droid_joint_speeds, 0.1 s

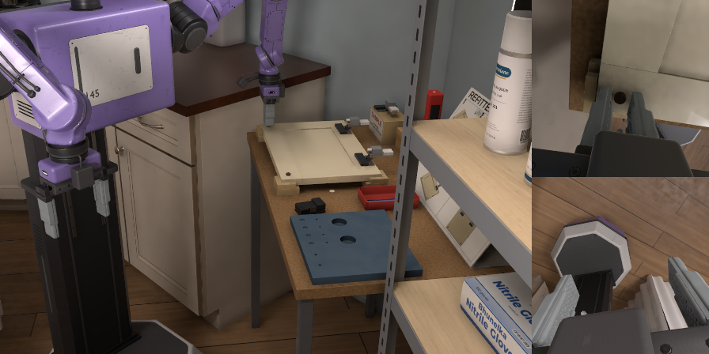R joints 166 28 5 140 118 44 -149, 340 -250 981, 0 0 -100, -1 -100 0, 94. L joints 157 52 -88 110 62 -31 -81, 21 621 841, 0 0 -100, 77 -64 0, 19. Torso joints 785. Base. Camera 1246 -756 1548, -60 67 -44, 74 67 1

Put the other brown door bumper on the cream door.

[0.02, 0.00, -0.01, 0.02, 0.00, 0.00, 0.00, 0.00, -0.06, -0.69, -0.15, 0.55, 0.05, -0.29, 0.07, 0.69, -0.001, 0.000, 0.000, 0.00]
